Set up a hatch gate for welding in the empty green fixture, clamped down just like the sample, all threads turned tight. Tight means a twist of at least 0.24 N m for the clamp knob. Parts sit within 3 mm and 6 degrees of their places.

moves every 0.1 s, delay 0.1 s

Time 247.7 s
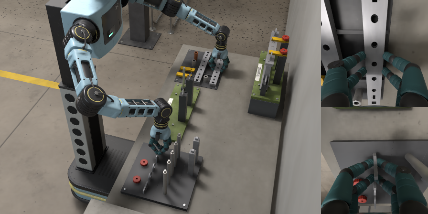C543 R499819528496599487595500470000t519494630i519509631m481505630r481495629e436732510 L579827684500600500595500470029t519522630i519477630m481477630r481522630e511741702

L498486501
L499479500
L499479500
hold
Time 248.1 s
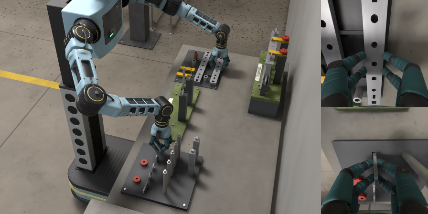C543 R499818528496599487596500470000t519494630i519509631m481505630r481495629e436732509 L580823685500600500595500470029t519522630i519477630m481477630r481522630e510740706

L498489500
L498492499
hold
hold
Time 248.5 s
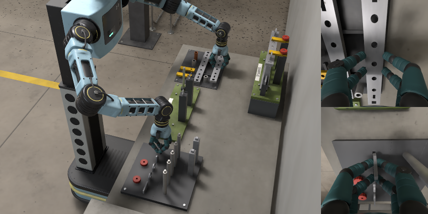C543 R499818528496599487595500470000t519494630i519509631m481505630r481495629e436732509 L579821685500600500595500470029t519522630i519477630m481477630r481522630e510739707

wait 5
R497499499
hold
hold
R498500500t500527482i500458463
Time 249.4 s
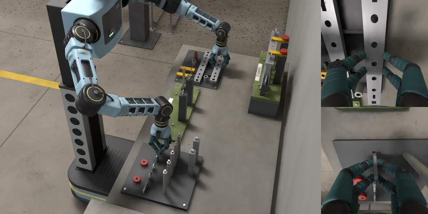C543 R499818528496599487596500470000t519494630i519509631m481505630r481495629e435732509 L579821685500600500595500470029t519522630i519477630m481477630r481522630e510739707

hold
hold
L497486499
L495474498
L490457496
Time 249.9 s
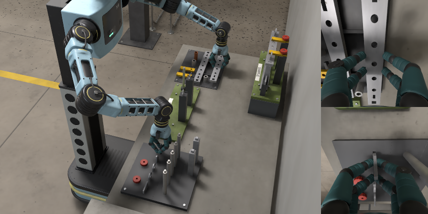C543 R499818528496599487595500470000t519494630i519509631m481505630r481495629e435732509 L579819684500600500595500470029t519522630i519477630m481477630r481522630e510738709

L484445492
L475442488i500543473m500543473
L468444484
L458452479
